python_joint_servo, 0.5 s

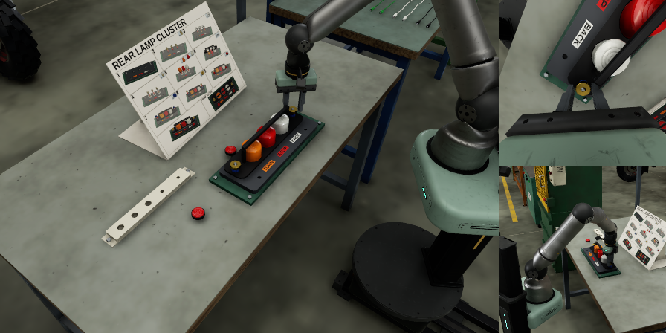R joints 56 37 53 110 -37 53 -85, 500 -127 64, 0 0 -100, 98 18 0, 33. Torso joints 461. Base. Camera 566 834 810, 5 -69 -73, -100 -7 1
arm.servo_j([0.976, 0.639, 0.924, 1.917, -0.643, 0.917, -1.486])
arm.gripper.move(0.033)
torso.move(0.461)
base.move(0.000, 0.000, 0.000)

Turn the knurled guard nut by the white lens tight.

arm.servo_j([0.992, 0.664, 0.953, 1.919, -0.680, 0.926, -1.637])
